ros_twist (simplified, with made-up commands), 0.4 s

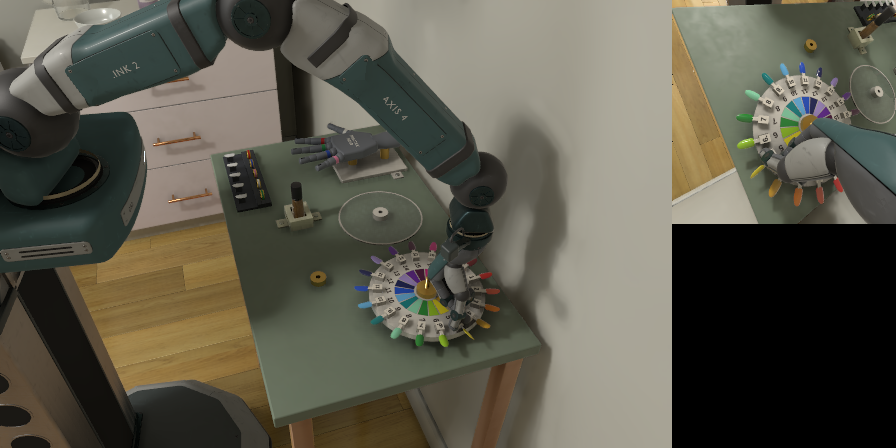R 638 -148 841, 32 -51 -80, -43 67 -60, 0, tips 45 49 117, 20 47 121, 5 33 82. Base. Camera 374 -697 1517, 9 76 -64, 99 -13 -2

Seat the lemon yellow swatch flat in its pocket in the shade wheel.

twist: {linear: {x: -0.002, y: 0.001, z: 0.010}, angular: {x: 0.00, y: 0.00, z: 0.00}}
gripper: {position: 0.000}
thumb: {thumb_x: 0.000, thumb_y: 0.000, thumb_z: 0.000}
index: {index_x: 0.000, index_y: -0.003, index_z: 0.000}
middle: {middle_x: 0.000, middle_y: 0.000, middle_z: 0.000}
cmd_vel: {linear: {x: 0.000, y: 0.000}, angular: {z: 0.000}}
